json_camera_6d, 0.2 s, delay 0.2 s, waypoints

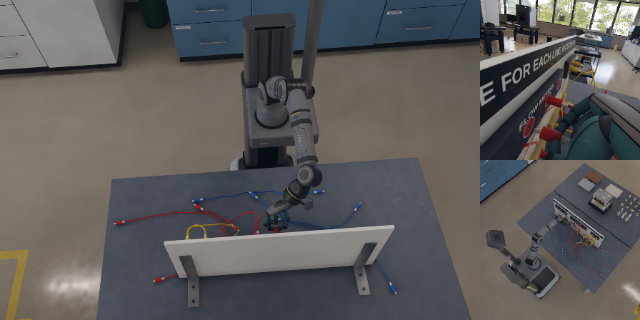R 116 232 1448, 2 93 38, -100 2 2, 3, tips 14 26 90, 16 46 92, 5 37 54. Base. Camera 1574, -3 -54 -84
{"arm": {"position": [0.116, 0.232, 1.448], "rotation": [-0.015, 0.377, -0.926, -1.000, 0.016, 0.023], "gripper": 0.003, "thumb": [0.014, 0.026, 0.090], "index": [0.016, 0.046, 0.092], "middle": [0.005, 0.037, 0.054]}, "base": [0.000, 0.000, 0.000]}

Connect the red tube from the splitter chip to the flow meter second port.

{"arm": {"position": [0.116, 0.240, 1.442], "rotation": [-0.012, 0.382, -0.924, -1.000, 0.019, 0.021], "gripper": 0.000, "thumb": [0.017, 0.042, 0.082], "index": [0.019, 0.031, 0.083], "middle": [0.005, 0.037, 0.054]}, "base": [0.000, 0.000, 0.000]}
